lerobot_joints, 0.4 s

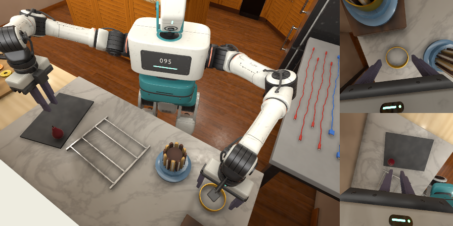R joints 141 66 -116 99 -67 107 129, 399 -379 1056, 0 0 -100, -99 12 0, 27. L joints 113 31 -116 67 -67 85 5, 574 249 934, 0 0 -100, -43 -90 0, 110. Torso joints 288. Base. Camera 812 98 1618, -63 -6 -77, -15 99 5
{"right_j1.pos": 140.7, "right_j2.pos": 65.6, "right_j3.pos": -116.2, "right_j4.pos": 99.0, "right_j5.pos": -67.1, "right_j6.pos": 107.1, "right_j7.pos": 129.2, "right_grip.pos": 21, "left_j1.pos": 112.7, "left_j2.pos": 31.0, "left_j3.pos": -116.2, "left_j4.pos": 66.9, "left_j5.pos": -66.6, "left_j6.pos": 85.4, "left_j7.pos": 4.8, "left_grip.pos": 86, "t1.pos": 287.5, "forward.pos": 0.0, "left.pos": 0.0, "turn_left.pos": 0.0}

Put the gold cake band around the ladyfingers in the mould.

{"right_j1.pos": 140.7, "right_j2.pos": 65.6, "right_j3.pos": -116.2, "right_j4.pos": 98.9, "right_j5.pos": -67.0, "right_j6.pos": 107.2, "right_j7.pos": 129.2, "right_grip.pos": 21, "left_j1.pos": 111.1, "left_j2.pos": 31.9, "left_j3.pos": -118.4, "left_j4.pos": 70.5, "left_j5.pos": -67.5, "left_j6.pos": 80.6, "left_j7.pos": 6.6, "left_grip.pos": 86, "t1.pos": 286.9, "forward.pos": -0.1, "left.pos": 0.0, "turn_left.pos": 0.0}
